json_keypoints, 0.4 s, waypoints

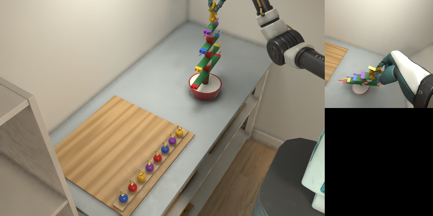R 585 -497 442, 5 20 -98, 97 -23 0, 0, tips 15 35 123, 17 55 125, 6 45 63, -10 43 56, -22 42 51. Base. Camera 120 622 1074, 38 -60 -70, -85 -53 0
{"arm": {"points": [579.3, -521.4, 559.3, 575.7, -494.9, 441.9, 595.2, -499.6, 442.0], "thumb": [15.3, 35.1, 123.4], "index": [16.7, 55.1, 125.5], "middle": [6.4, 45.0, 63.1], "ring": [-10.4, 43.2, 56.0], "little": [-22.1, 41.7, 50.6]}, "base": [0.0, 0.0, 0.000]}

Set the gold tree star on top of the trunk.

{"arm": {"points": [573.6, -518.6, 543.0, 576.9, -495.2, 424.9, 596.1, -501.1, 426.0], "thumb": [17.3, 45.1, 120.4], "index": [18.2, 44.6, 121.7], "middle": [6.3, 44.4, 63.6], "ring": [-10.7, 42.7, 55.8], "little": [-21.8, 41.7, 50.5]}, "base": [0.0, 0.1, 0.000]}
